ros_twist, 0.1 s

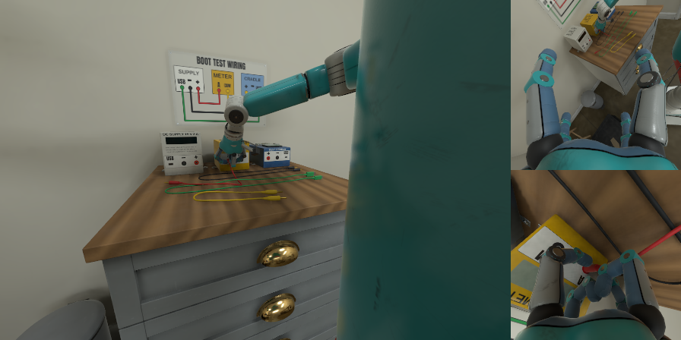R 541 -560 37, 46 -35 -82, 61 79 0, 18, tips 0 -16 111, 9 0 74, 0 16 111, -2 0 74. L 385 127 428, 26 -79 -55, -87 -45 23, 126, tips 0 73 123, 73 0 123, 0 -73 123, -73 0 123. Base. Head -58 13. Camera 127 -79 157, 52 -83 -23, -85 -53 0

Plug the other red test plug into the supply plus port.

right_twist: {linear: {x: -0.035, y: 0.024, z: 0.035}, angular: {x: 0.00, y: 0.00, z: 0.00}}
right_gripper: {position: 0.016}
right_thumb: {thumb_x: 0.000, thumb_y: 0.000, thumb_z: 0.000}
right_index: {index_x: 0.010, index_y: 0.000, index_z: -0.008}
right_middle: {middle_x: 0.000, middle_y: 0.000, middle_z: 0.000}
right_ring: {ring_x: 0.000, ring_y: 0.000, ring_z: 0.000}
left_twist: {linear: {x: 0.000, y: 0.000, z: 0.000}, angular: {x: 0.00, y: 0.00, z: 0.00}}
left_gripper: {position: 0.126}
left_thumb: {thumb_x: 0.000, thumb_y: 0.000, thumb_z: 0.000}
left_index: {index_x: 0.000, index_y: 0.000, index_z: 0.000}
left_middle: {middle_x: 0.000, middle_y: 0.000, middle_z: 0.000}
left_ring: {ring_x: 0.000, ring_y: 0.000, ring_z: 0.000}
cmd_vel: {linear: {x: 0.000, y: 0.000}, angular: {z: 0.00}}
head: {pan: 0.00, tilt: 0.00}
